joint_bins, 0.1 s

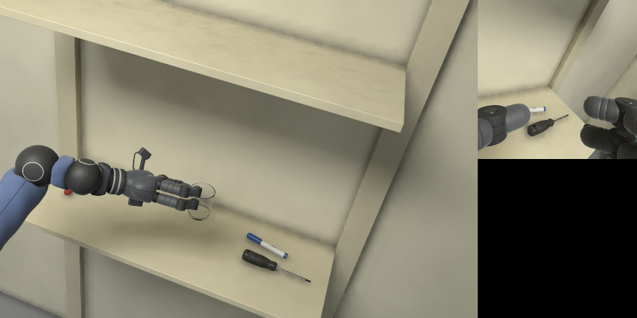R joints 48 0 43 120 68 -17 -7, 495 -863 253, -13 -96 -25, -93 3 37, 49, tips 0 -38 164, 15 34 160, -15 34 160. Torso joints 682. Camera -308 -455 940, 71 -46 -53, -44 -88 17

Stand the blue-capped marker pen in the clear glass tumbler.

135 131 134 120 131 129 106 77 128 127 128 128 128 128 128 128 128 127
